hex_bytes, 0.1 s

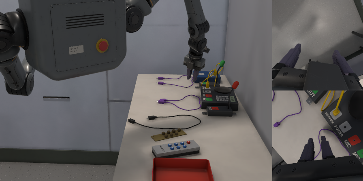R 280 528 1607, -3 95 31, 80 21 -56, 23. L -482 516 1585, 0 100 0, 81 0 59, 94. Base. Camera 1416, 0 35 94, 100 1 0

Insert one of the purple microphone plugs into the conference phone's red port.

7AF7B07FB7F87668A4C1C800800800800800800000800800800
